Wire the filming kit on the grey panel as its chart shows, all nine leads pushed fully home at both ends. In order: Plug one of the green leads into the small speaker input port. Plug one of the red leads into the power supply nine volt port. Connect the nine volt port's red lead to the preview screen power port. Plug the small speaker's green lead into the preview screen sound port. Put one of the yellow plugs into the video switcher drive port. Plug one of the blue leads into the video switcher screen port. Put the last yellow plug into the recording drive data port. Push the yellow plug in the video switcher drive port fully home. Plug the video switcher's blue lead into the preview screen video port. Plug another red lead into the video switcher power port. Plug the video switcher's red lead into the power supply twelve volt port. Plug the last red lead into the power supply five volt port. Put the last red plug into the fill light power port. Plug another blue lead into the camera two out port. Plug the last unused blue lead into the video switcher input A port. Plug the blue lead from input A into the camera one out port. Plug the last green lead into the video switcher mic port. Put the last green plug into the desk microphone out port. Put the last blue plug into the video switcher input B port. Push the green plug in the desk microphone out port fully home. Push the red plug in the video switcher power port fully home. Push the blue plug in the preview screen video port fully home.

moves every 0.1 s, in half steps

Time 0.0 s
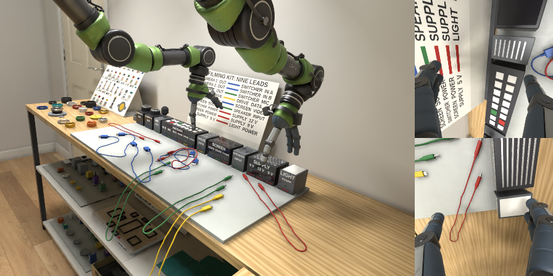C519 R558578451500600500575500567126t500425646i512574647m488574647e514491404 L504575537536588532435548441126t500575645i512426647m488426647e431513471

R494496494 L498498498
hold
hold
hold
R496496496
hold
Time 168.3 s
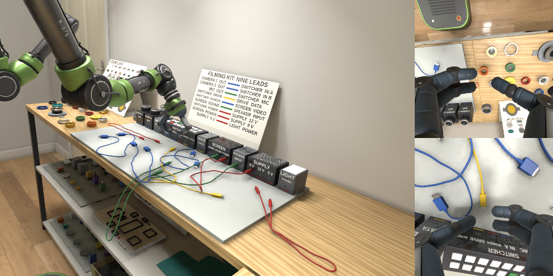C519 R473595524500600500408500539023t500480629i512520631m488519631e419542453 L351555573500600500445500583020t500519630i512482631m488482631e327551499

hold
R498508494
R494518490
R493532484
R491540480
R493546480
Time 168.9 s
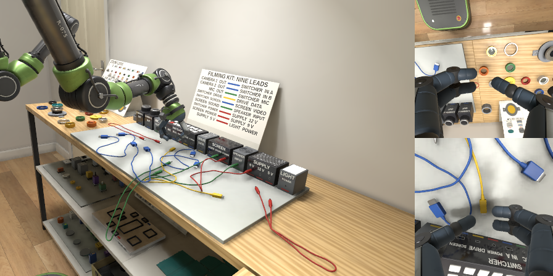C519 R473600522500600500408500539023t500480629i512520631m488519631e418543452 L351555573500600500445500583020t500519630i512482631m488482631e327551499

R493546482
R496544488
R496538492
R498530496
R498522498
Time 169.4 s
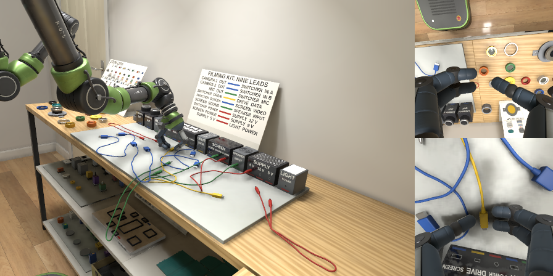C519 R472608520500600500408500539023t500480629i512520631m488519631e418544450 L351555573500600500445500583020t500519630i512482631m488482631e327551499

R498514498
hold
hold
hold
Rt500504501i500495500m500495500
hold
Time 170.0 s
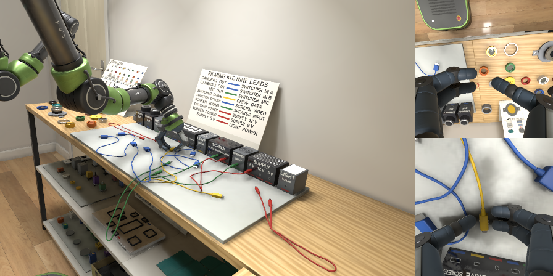C519 R472609520500600500408500539019t500481629i512517631m488517631e418544450 L351555573500600500445500583020t500519630i512482631m488482631e327551499

Rt500505500i500495500m500495500
R498502498t500505500i500494500m500495500
Rt500505500i500494500m500495500
Rt500505500i500494500m500495500
Rt500500499i500494500m500500499
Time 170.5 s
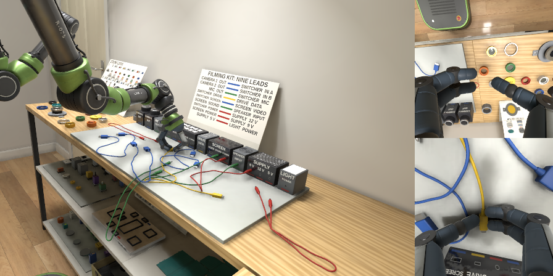C519 R472609520500600500408500539008t500485630i512510631m488511631e418544450 L351555573500600500445500583020t500519630i512482631m488482631e327551499

Rt500501499i500499499m500499499
Rt500504498i500499498m500497498
Rt500505498
R498500498
R498498498i500498499
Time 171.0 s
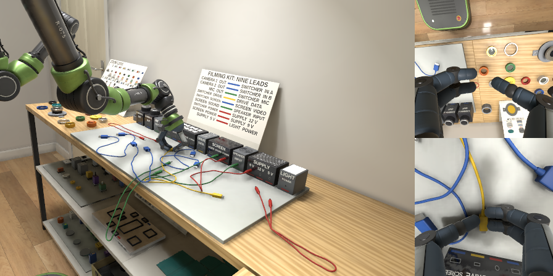C519 R472609520500600500408500539007t500486629i512510631m488511630e418544450 L351555573500600500445500583020t500519630i512482631m488482631e327551499

R498494498t500503499
R498490498
R500484498
R500478498t500502499m500498499
R500468498
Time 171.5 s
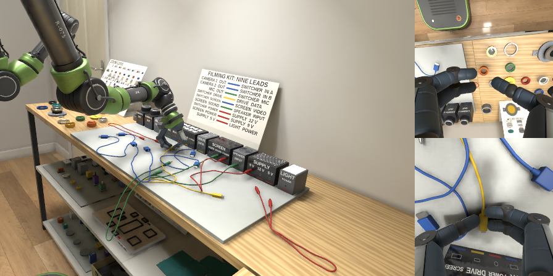C519 R472607520500600500408500539007t500486629i512510631m488511630e418544450 L351555573500600500445500583020t500519630i512482631m488482631e327551499

R500460498
R500454498
R500454498
R500462498
R500474498
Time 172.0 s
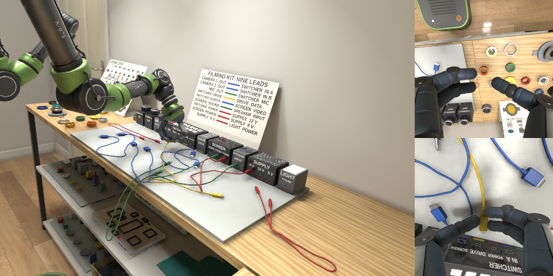C519 R472599520500600500408500539007t500486629i512510631m488511630e417544449 L351555573500600500445500583020t500519630i512482631m488482631e327551499

hold
hold
hold
hold
R496500502502508498500t500504499m500497499
R492500504502516498500t500504498i500497499
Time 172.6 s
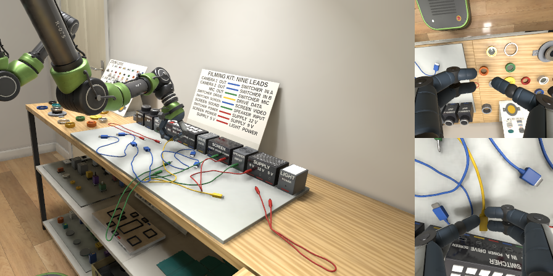C519 R472598520500600500408500540007t500486629i512510631m488511631e418544450 L351555573500600500445500583020t500519630i512482631m488482631e327551499

R490502508504528496500
R488504510504536496500t500504498i500497498m500496498
R492508512504538496500
R495514516502534498500m500495498
R505520520502526498500i500498499
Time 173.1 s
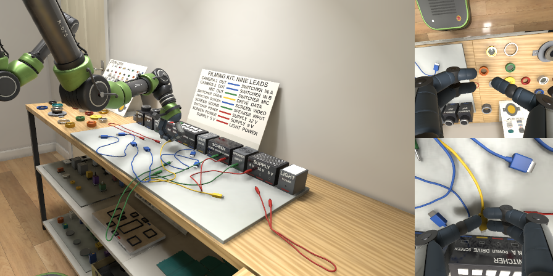C519 R470600523502600502419501559004t500488628i512507629m488511631e418542453 L351555573500600500445500583020t500519630i512482631m488482631e327551499

R513526522t500503499i500498500
R517526521
R517524517m500495497
R514516511t500504498
R506508504m500494496
